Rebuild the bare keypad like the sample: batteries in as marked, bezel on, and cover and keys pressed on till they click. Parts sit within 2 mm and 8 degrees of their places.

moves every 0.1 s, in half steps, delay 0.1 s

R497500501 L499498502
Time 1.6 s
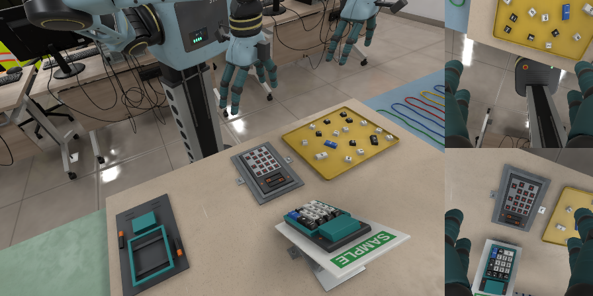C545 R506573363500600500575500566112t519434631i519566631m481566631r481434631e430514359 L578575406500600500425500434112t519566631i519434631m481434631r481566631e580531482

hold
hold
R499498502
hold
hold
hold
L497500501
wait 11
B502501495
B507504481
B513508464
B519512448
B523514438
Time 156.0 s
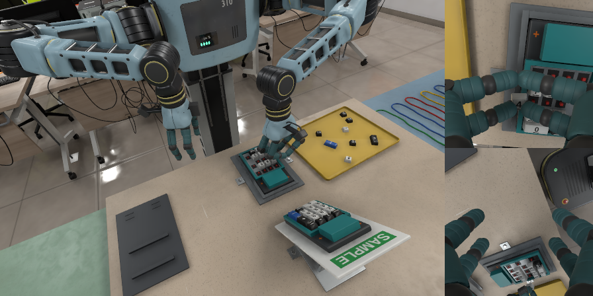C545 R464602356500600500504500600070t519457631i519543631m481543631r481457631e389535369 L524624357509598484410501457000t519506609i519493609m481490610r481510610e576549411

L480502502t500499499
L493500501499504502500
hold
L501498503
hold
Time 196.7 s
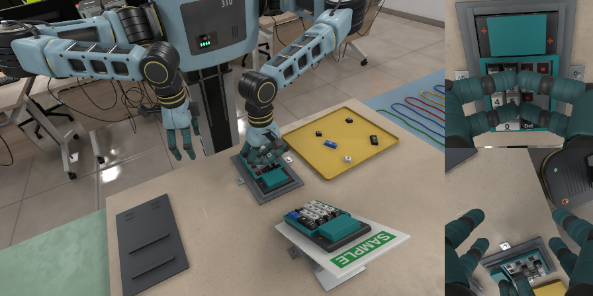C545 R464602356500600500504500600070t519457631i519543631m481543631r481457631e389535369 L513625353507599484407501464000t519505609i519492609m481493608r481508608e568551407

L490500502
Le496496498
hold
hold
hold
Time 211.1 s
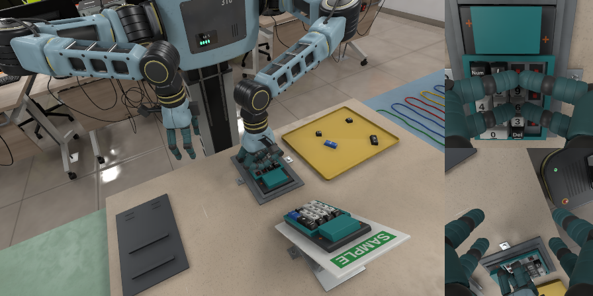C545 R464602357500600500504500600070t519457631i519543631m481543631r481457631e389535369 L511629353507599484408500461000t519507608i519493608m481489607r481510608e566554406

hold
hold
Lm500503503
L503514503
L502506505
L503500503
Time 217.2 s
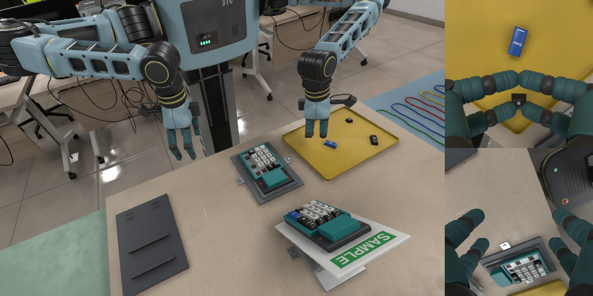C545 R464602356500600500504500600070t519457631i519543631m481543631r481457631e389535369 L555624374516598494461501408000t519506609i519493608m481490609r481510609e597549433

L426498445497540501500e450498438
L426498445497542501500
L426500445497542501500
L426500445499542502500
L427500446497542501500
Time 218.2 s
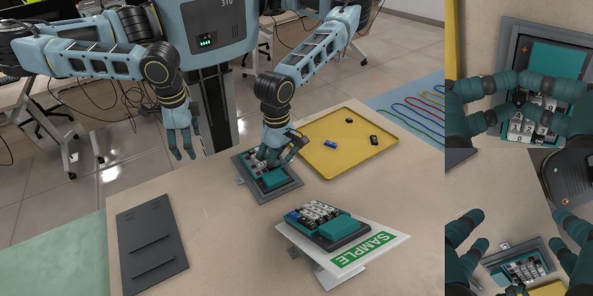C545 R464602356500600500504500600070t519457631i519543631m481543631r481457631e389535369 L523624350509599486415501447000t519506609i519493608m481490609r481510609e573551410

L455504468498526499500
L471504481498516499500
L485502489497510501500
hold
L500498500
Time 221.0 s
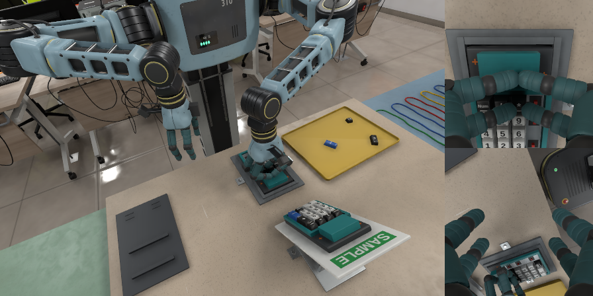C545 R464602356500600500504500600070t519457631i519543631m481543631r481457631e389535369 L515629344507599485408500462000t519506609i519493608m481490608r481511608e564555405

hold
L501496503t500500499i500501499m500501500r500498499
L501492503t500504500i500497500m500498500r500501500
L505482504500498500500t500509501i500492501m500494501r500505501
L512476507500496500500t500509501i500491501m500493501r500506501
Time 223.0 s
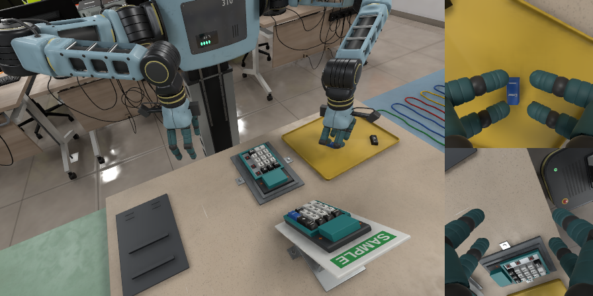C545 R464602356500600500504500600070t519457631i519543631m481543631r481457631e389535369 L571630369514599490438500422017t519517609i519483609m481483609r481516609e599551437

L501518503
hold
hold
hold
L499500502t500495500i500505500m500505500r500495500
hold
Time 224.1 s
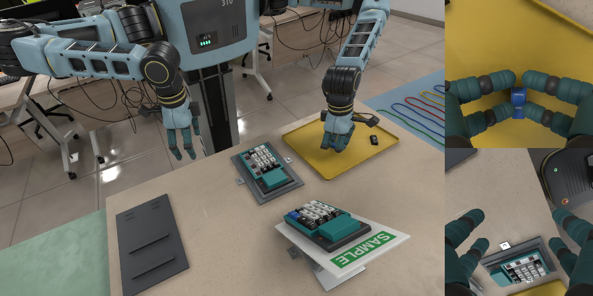C545 R464602356500600500504500600070t519457631i519543631m481543631r481457631e389535369 L571634369514598489438500422001t519508609i519491609m481489610r481511610e599552437

Lt500499499i500502498m500504497r500496497
Lt500500498i500503497m500506497r500494497
L499496502t500500499i500502498m500506499r500495499
L499488502m500505499r500496499
L499472502500496500500t500499500
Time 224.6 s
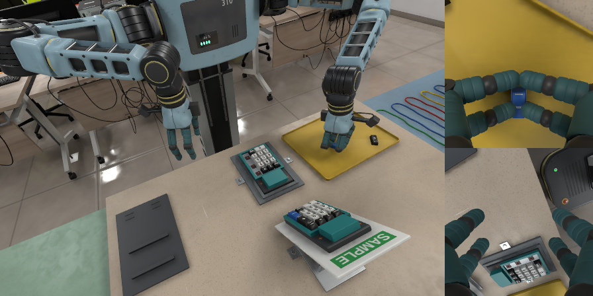C545 R464602356500600500504500600070t519457631i519543631m481543631r481457631e389535369 L571633369514598490438500422000t519507608i519493609m481490610r481510610e599552437

L495458502500492500500
L486452503500480500500
L475454503500468500500
L460470503500452500500
L449484503500438500500e478494460
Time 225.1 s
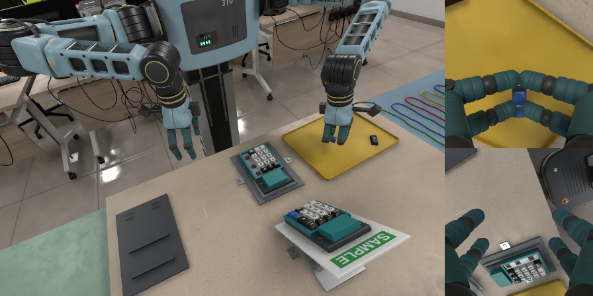C545 R464602356500600500504500600070t519457631i519543631m481543631r481457631e389535369 L567625369515598492452500412000t519507609i519493609m481490610r481510610e599549436

L442494504500428500500e470498453
L438496504500422500500
L432498506500420500500
L432500506500420500500
L430500506500420500500
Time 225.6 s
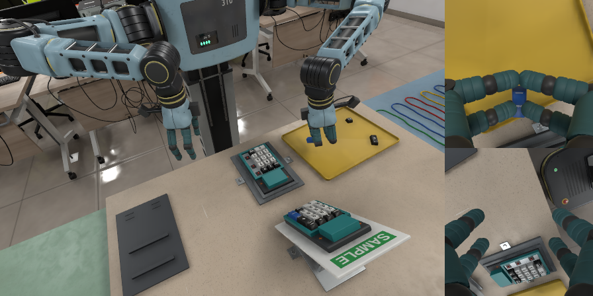C545 R464602356500600500504500600070t519457631i519543631m481543631r481457631e389535369 L554624370518598501507500400000t519507609i519493609m481490610r481510610e592550426

L429500505500420500500
L427498504500420500500
L427498504499420502500
L424500505499420502500
L425500503499420502500
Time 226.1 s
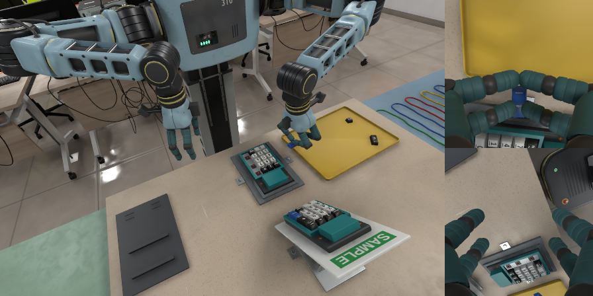C545 R464602356500600500504500600070t519457631i519543631m481543631r481457631e389535369 L538624371514598511562500421000t519507609i519493609m481490610r481510610e584553418

L423500502500420500500
L422500500500420500500
L420498499500420500500e456508471
L418498498499420502500
L419498496499420502500
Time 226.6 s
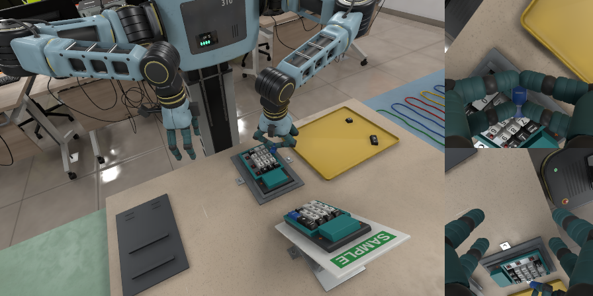C545 R464602356500600500504500600070t519457631i519543631m481543631r481457631e389535369 L521624370506598517595500470000t519507609i519493609m481490610r481510610e574555411

L420500495499420502500
L422500494499422502500
L427500493500428500500
L440502494498438499500
L452504495498452499500
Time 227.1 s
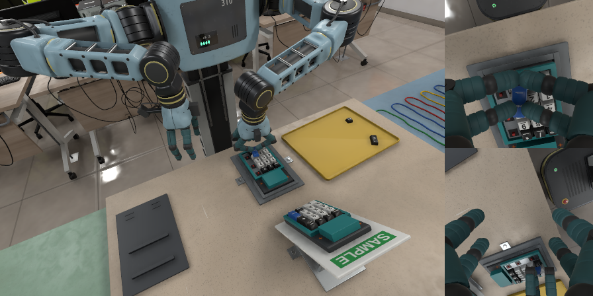C545 R464602356500600500504500600070t519457631i519543631m481543631r481457631e389535369 L506624369497598518598500520000t519507609i519493609m481490610r481510610e567557407

L469504496497468501500
L483502499499482502500
hold
hold
hold
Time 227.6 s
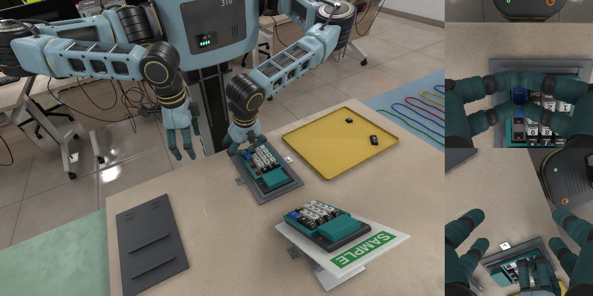C545 R464602356500600500504500600070t519457631i519543631m481543631r481457631e389535369 L500625368493598516592500539000t519507609i519493609m481490610r481510610e563559406

hold
hold
hold
L503498503
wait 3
L502502501
L503506499500498500500
L501514498
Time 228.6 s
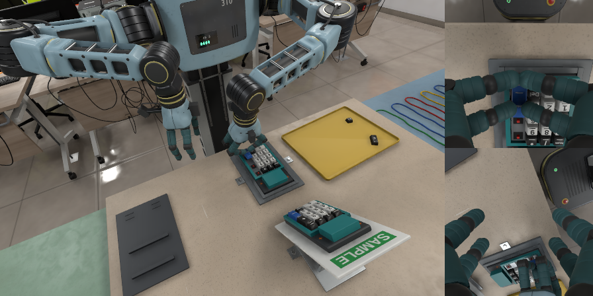C545 R464602356500600500504500600070t519457631i519543631m481543631r481457631e389535369 L500625368493598516592500539000t519507609i519493609m481490610r481510610e563559406

L500520500
L499524502
L501526503
L501526503
L501528503
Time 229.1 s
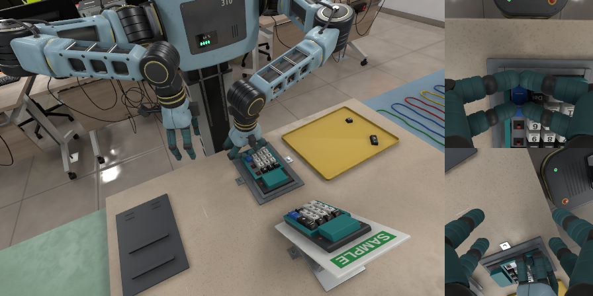C545 R464602357500600500504500600070t519457631i519543631m481543631r481457631e389535369 L500628367493599516592500539000t519507609i519493609m481490609r481511609e562560406

L501528503
hold
hold
L504522502
L504514502m500503501
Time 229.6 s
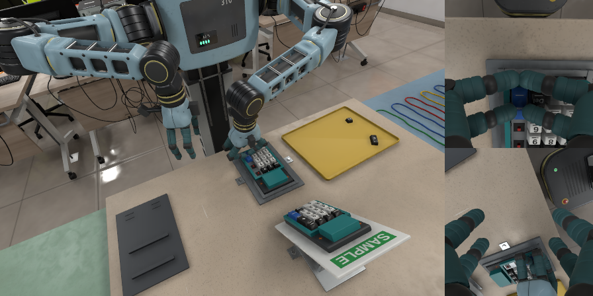C545 R464602357500600500504500600070t519457631i519543631m481543631r481457631e390535369 L500629367494599514592500539000t519507609i519493609m481491607r481511606e562561406

L503506503
L503500503
L501496503
Lm500504500
L501498503
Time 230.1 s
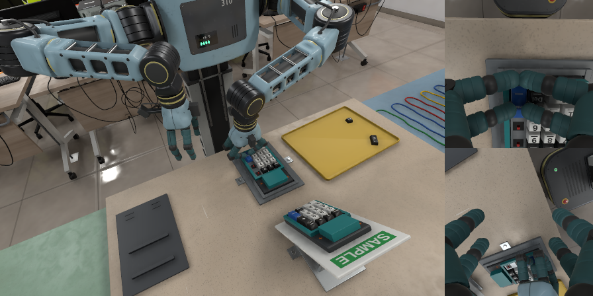C545 R464602356500600500504500600070t519457631i519543631m481543631r481457631e389535369 L500628367494599515592500539000t519507609i519493609m481490609r481510609e563560406

L501500503
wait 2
L501498503t500500499i500501499m500503498r500497499
L501492503t500504500i500496500m500499499r500501499
L505484504t500508500i500492500m500495499r500505499
L512476507t500509501i500491501m500493500r500506500
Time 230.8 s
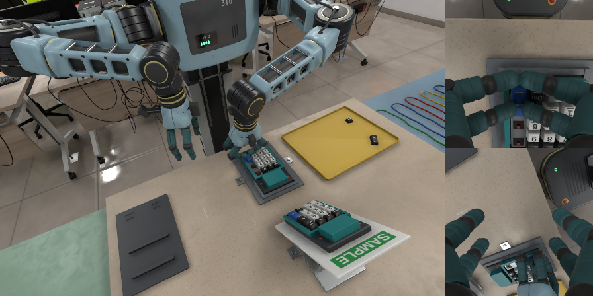C545 R464602356500600500504500600070t519457631i519543631m481543631r481457631e389535369 L500627367493598516592500539004t519510608i519491609m481489609r481511609e563560406

L532480516500502500500m500494500
L555486525500504500500i500496500
L583492535500506500500
L605496544500508500500r500501500
L622500551500510500500
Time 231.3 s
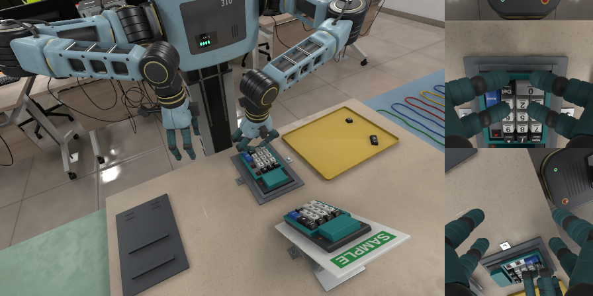C545 R464602356500600500504500600070t519457631i519543631m481543631r481457631e389535369 L513624372493599516593500537017t519517609i519484609m481484609r481516609e575558412

L629500554500512500500
L631500555503512499500
L631500555503512499500
L631500555503512499500
L631500555501512498500
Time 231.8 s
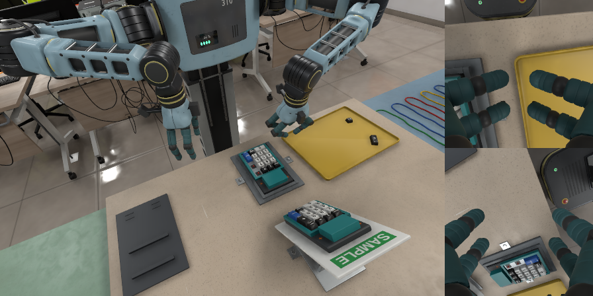C545 R464602356500600500504500600070t519457631i519543631m481543631r481457631e389535369 L540624383494599516596501529017t519517609i519484609m481484609r481516609e595555430

L631500555501510498500
L631500555501510498500
L632500553503512499500
L630500552503512499500e530484593
L628504552501512498500
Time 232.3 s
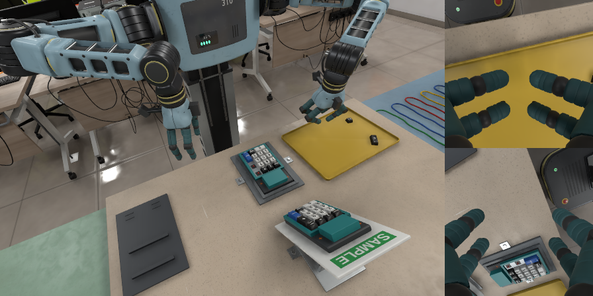C545 R464602356500600500504500600070t519457631i519543631m481543631r481457631e389535369 L568624394496599516598501521017t519517609i519484609m481484609r481516609e605553452

L620508550501510498500
L601520543501508498500
L577532532501506498500
L546540519
L524542510
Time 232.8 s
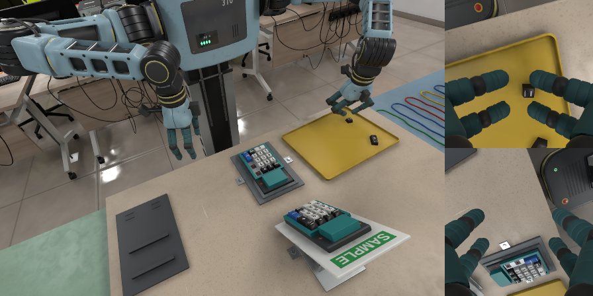C545 R464602357500600500504500600070t519457631i519543631m481543631r481457631e389535369 L588629402497599517599501515017t519517609i519484609m481484609r481516609e607553465

L507532505
L501520503
hold
L499502502
hold
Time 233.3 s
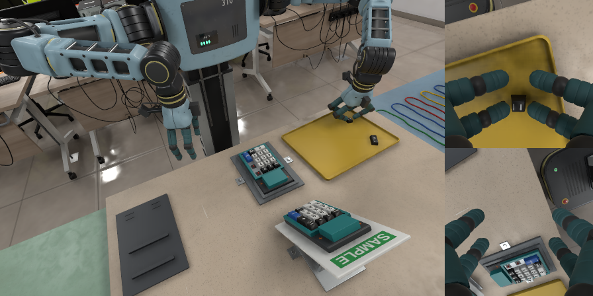C545 R464602356500600500504500600070t519457631i519543631m481543631r481457631e389535369 L589634403497599517599500515017t519517609i519484609m481484609r481516609e607554464

hold
hold
hold
L497498501
L496498500
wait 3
Lt500495500i500505500m500505500r500495500
hold
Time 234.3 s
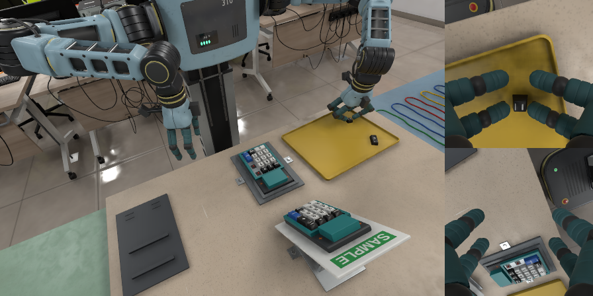C545 R464602356500600500504500600070t519457631i519543631m481543631r481457631e389535369 L589634403497599517599500515017t519517609i519484609m481484609r481516609e607554464

Lt500495500i500505500m500505500r500495500
Lt500495500i500505500m500505500r500495500
Lt500495500i500505500m500505500r500495500
Lt500495500i500505500m500499500r500500499
Lt500495500i500505500m500499499r500501499
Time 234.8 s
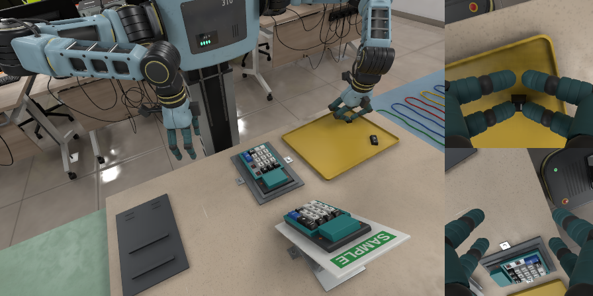C545 R464602356500600500504500600070t519457631i519543631m481543631r481457631e389535369 L589634403497599517599500515001t519508609i519491609m481489610r481511610e607554464

Lt500499499i500502499m500504498r500496498
Lt500499498i500503497m500506497r500494497
L499496502t500499498i500502498m500505498r500495498
L499488502r500496499
L497472501500502500500
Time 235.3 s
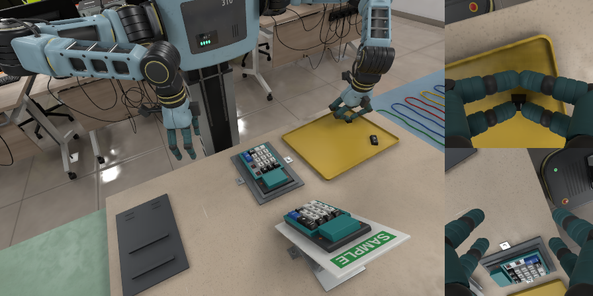C545 R464602356500600500504500600070t519457631i519543631m481543631r481457631e389535369 L589633403497599517599500515000t519506608i519493608m481490609r481510609e607554464

L493456497500504500500m500504498
L484450491500508500500
L472454484500514500500
L457468473500522500500
L445484466502528501500
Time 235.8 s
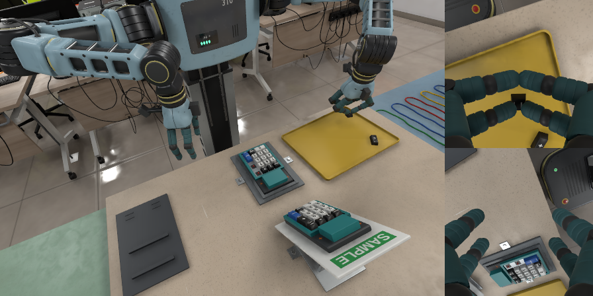C545 R464602357500600500504500600070t519457631i519543631m481543631r481457631e389535369 L585624400499599516600500507000t519506608i519493608m481490609r481510610e607552462

L438494461502530501500e489496433
L435498458500532500500
L433498457500534500500
L432498456500534500500
L432498456500534500500
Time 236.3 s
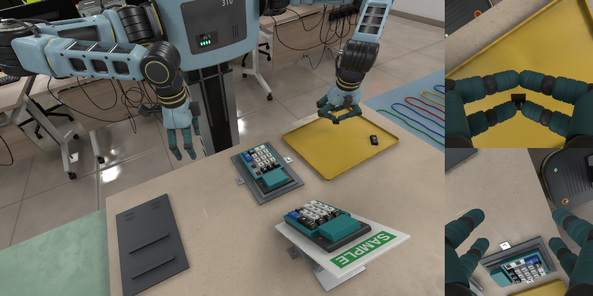C545 R464602356500600500504500600070t519457631i519543631m481543631r481457631e389535369 L572624391503598518599500483000t519506608i519493608m481490609r481510610e604552448

L432500456498534499500
L432500456497534501500
L432500456499534502500
L432500456499532502500t500499499i500501499
L432498456500534500500
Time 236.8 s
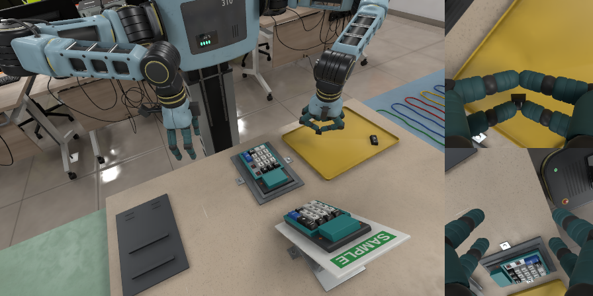C545 R464602356500600500504500600070t519457631i519543631m481543631r481457631e389535369 L557624381507598517591501459000t519506608i519493608m481490609r481510610e597553433

L431498454498534499500
L431498454498534499500i500501499
L431498454497534501500
L432498454499534502500
L432500454499534502500
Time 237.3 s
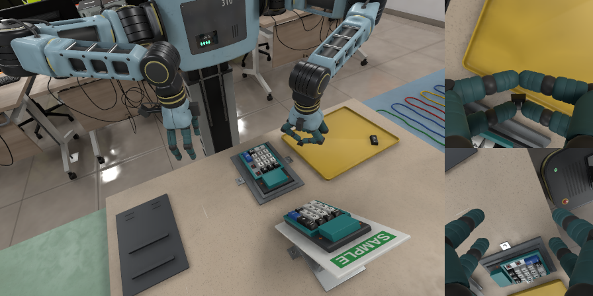C545 R464602356500600500504500600070t519457631i519543631m481543631r481457631e389535369 L543624370511598514578500437000t519506608i519493608m481490609r481510610e586554419

L432500454498534499500t500499500
L431500454498532499500
L430498455498532499500
L430498455497534501500
L432500454497534501500i500502499
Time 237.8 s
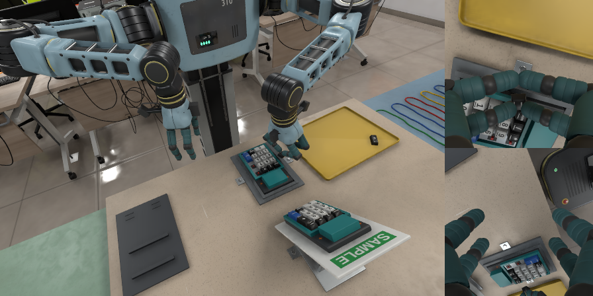C545 R464602356500600500504500600070t519457631i519543631m481543631r481457631e389535369 L528624360514598512560501420000t519506609i519493608m481490609r481510610e571555409

L434500455497532501500
L437502458497530501500
L447502465498526499500
L460504472498522499500
L475504483
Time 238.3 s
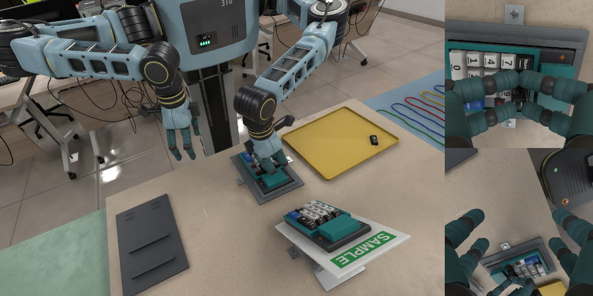C545 R464602356500600500504500600070t519457631i519543631m481543631r481457631e389535369 L515624350516598508542501409000t519506609i519493608m481490609r481510610e556556403

L488502493497508501500
L496500498
hold
hold
hold
hold
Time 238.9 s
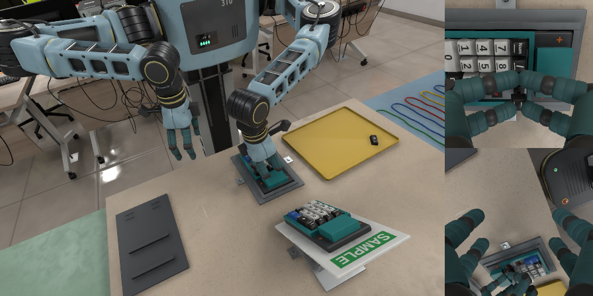C545 R464602356500600500504500600070t519457631i519543631m481543631r481457631e389535369 L513625349516598507539500408000t519506609i519493608m481490609r481510610e554556402

hold
L503498503
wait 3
L503502503
L503506503
L505514504500502500500
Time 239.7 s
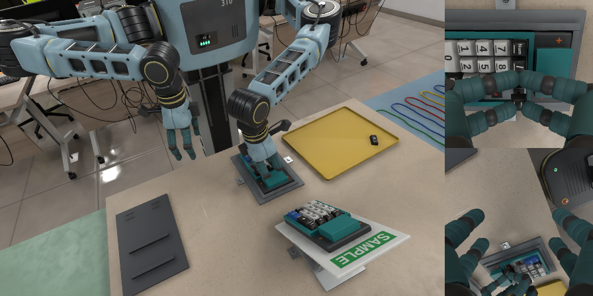C545 R464602356500600500504500600070t519457631i519543631m481543631r481457631e389535369 L513625349516598507539500408000t519506609i519493608m481490609r481510610e554557403

L505520504
L503526503
L501528503
L501526503
L503528503
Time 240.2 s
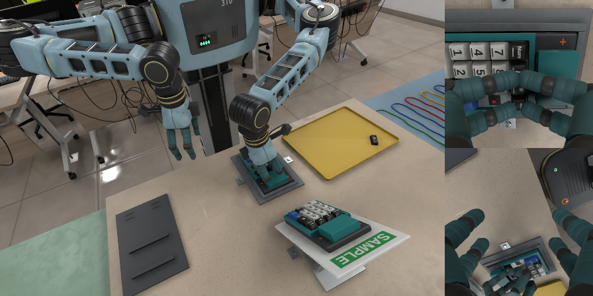C545 R464602356500600500504500600070t519457631i519543631m481543631r481457631e389535369 L514628349516598507538500408000t519506609i519493608m481490609r481510609e554558403

L501526503
L501526503
Lm500504501
L501522503
L501514503
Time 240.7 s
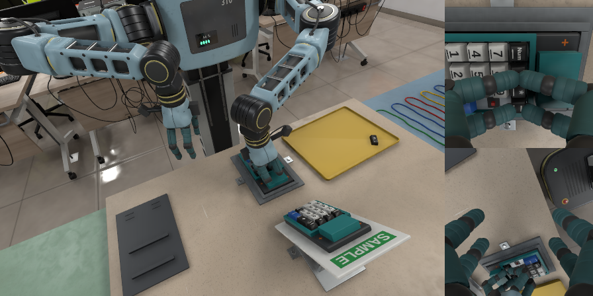C545 R464602357500600500504500600070t519457631i519543631m481543631r481457631e390535369 L514629349514599505538499408000t519506609i519493608m481490606r481510606e554559403

L501506503
L501500503
L500496504
L500496504
hold
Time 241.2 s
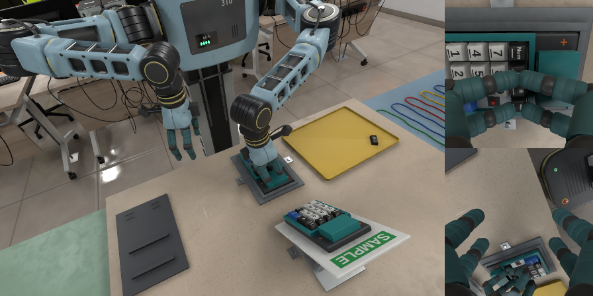C545 R464602356500600500504500600070t519457631i519543631m481543631r481457631e389535369 L514629349515599506538500408000t519506609i519493608m481490608r481510609e554558403

hold
hold
L501498503r500496498
L503492503t500502500i500499500m500501499r500498499
L505484504t500507500i500494500m500497499r500503499
L512476507500496500500t500509501i500491501m500494500r500506500
